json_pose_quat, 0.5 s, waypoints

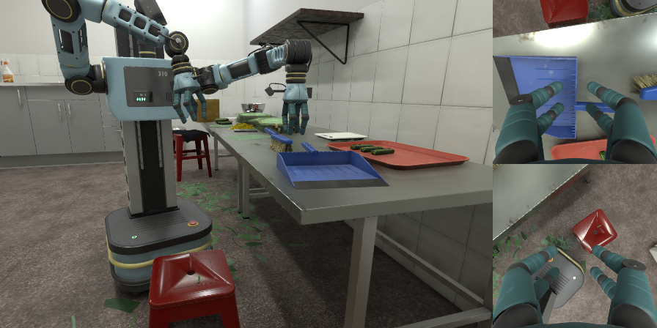R 375 69 733, 17 15 -97, 65 -76 -1, 48, tips 19 -32 131, 19 32 131, -19 32 131, -19 -32 131. L 567 319 700, 0 0 -100, -92 38 0, 33, tips 19 25 131, 19 -25 131, -19 -25 131, -19 25 131. Camera 1252 -223 806, -85 47 -24, 48 88 0
{"right": {"position": [0.375, 0.069, 0.733], "rotation": [0.043, -0.932, -0.345, -0.107], "gripper": 0.048, "thumb": [0.019, -0.032, 0.131], "index": [0.019, 0.032, 0.131], "middle": [-0.019, 0.032, 0.131], "ring": [-0.019, -0.032, 0.131]}, "left": {"position": [0.567, 0.319, 0.700], "rotation": [0.002, -0.555, 0.832, 0.000], "gripper": 0.033, "thumb": [0.019, 0.025, 0.131], "index": [0.019, -0.025, 0.131], "middle": [-0.019, -0.025, 0.131], "ring": [-0.019, 0.025, 0.131]}}

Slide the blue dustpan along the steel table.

{"right": {"position": [0.374, 0.069, 0.709], "index": [0.019, 0.033, 0.132], "middle": [-0.019, 0.032, 0.132], "ring": [-0.019, -0.033, 0.132]}, "left": {"position": [0.567, 0.319, 0.676]}}
